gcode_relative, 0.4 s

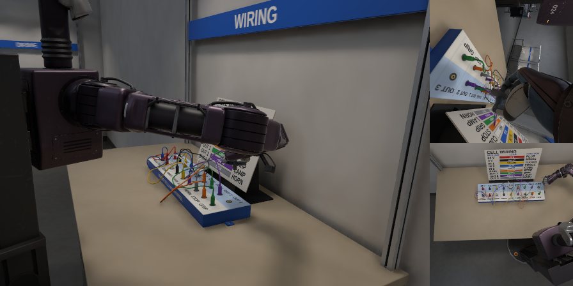R 484 -203 174, 57 52 -63, -67 75 1, 2, tips 15 28 90, 16 47 91, 6 38 52, -8 36 47, -18 35 43. Base. Camera -251 -798 481, 71 66 -25, 69 -73 3

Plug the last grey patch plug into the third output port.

G91 G1 X-3.2 Y9.2 Z-57.2 A5.4 B-5.8 C-1.0 S0.0
M100 (thumb) 0.3 2.3 -2.2
M100 (index) 1.3 -3.0 -2.1
